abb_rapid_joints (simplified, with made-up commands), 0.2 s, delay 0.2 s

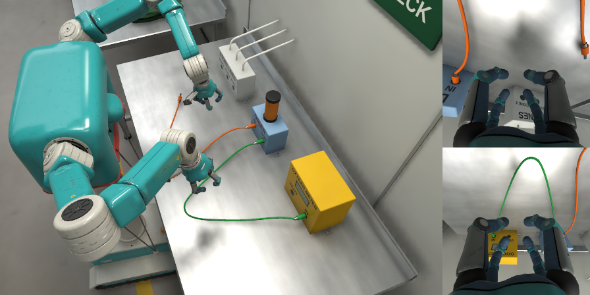R joints 132 91 -122 132 99 -63 5, 386 -315 222, 29 4 -96, 56 81 20, 38, tips 0 -25 123, 26 0 123, 0 26 123, -26 0 123. L joints 110 34 -106 99 -85 68 -106, 469 97 115, 22 16 -96, -97 18 -19, 38, tips 0 26 123, 26 0 123, 0 -26 123, -26 0 123. Torso joints 460. Base. Camera 327 -851 1107, 11 58 -80, 98 -20 -1
T_ROB_R: MoveAbsJ [132.2,90.8,-122.5,132.1,99.1,-63.1,4.9], v10, fine, tool0;
T_ROB_R: g_MoveTo 37.6;
T_ROB_R: Set_thumb [0.0,-25.4,123.0];
T_ROB_R: Set_index [25.8,0.0,123.1];
T_ROB_R: Set_middle [0.0,25.6,123.1];
T_ROB_R: Set_ring [-26.3,0.0,123.1];
T_ROB_L: MoveAbsJ [110.3,34.1,-105.7,99.1,-84.6,68.2,-106.0], v10, fine, tool0;
T_ROB_L: g_MoveTo 38.3;
T_ROB_L: Set_thumb [0.0,25.7,123.1];
T_ROB_L: Set_index [25.8,0.0,122.8];
T_ROB_L: Set_middle [0.0,-26.0,123.0];
T_ROB_L: Set_ring [-26.1,0.0,122.7];
Set_torso [459.9];
Set_base [0.0,0.0,0.0];

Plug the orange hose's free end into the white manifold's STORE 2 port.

T_ROB_R: MoveAbsJ [132.3,90.8,-122.5,132.1,99.2,-63.2,4.9], v10, fine, tool0;
T_ROB_R: g_MoveTo 37.7;
T_ROB_R: Set_index [25.9,0.0,123.1];
T_ROB_R: Set_middle [0.0,25.9,123.2];
T_ROB_R: Set_ring [-26.5,0.0,122.8];
T_ROB_L: MoveAbsJ [111.4,45.6,-108.8,113.2,-80.9,67.1,-81.8], v300, fine, tool0;
T_ROB_L: g_MoveTo 38.4;
T_ROB_L: Set_index [26.5,0.0,122.7];
T_ROB_L: Set_middle [0.0,-26.0,122.9];
T_ROB_L: Set_ring [-26.4,0.0,122.5];
